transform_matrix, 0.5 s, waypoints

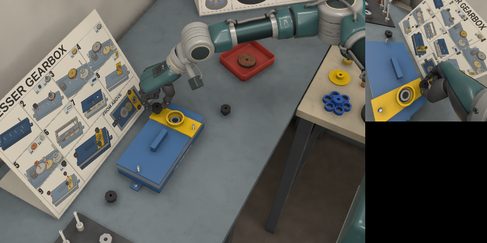R 620 -168 76, -1 0 -100, 79 61 -1, 9, tips 13 30 124, 15 65 126, 6 44 70, -10 41 61, -21 39 56. Base. Camera 171 486 1043, 30 -53 -79, -87 -50 0
matrix: -0.607 0.795 -0.009 0.620 0.795 0.607 0.000 -0.168 0.005 -0.007 -1.000 0.076; gripper: 0.009; thumb: 0.013 0.030 0.124; index: 0.015 0.065 0.126; middle: 0.006 0.044 0.070; ring: -0.010 0.041 0.061; little: -0.021 0.039 0.056
base: 0.000 0.000 0.000

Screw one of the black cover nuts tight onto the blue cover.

matrix: 0.019 1.000 -0.004 0.621 1.000 -0.019 -0.003 -0.169 -0.003 -0.004 -1.000 0.077; gripper: 0.000; thumb: 0.021 0.073 0.100; index: 0.025 0.019 0.098; middle: 0.006 0.044 0.065; ring: -0.010 0.041 0.057; little: -0.021 0.041 0.052
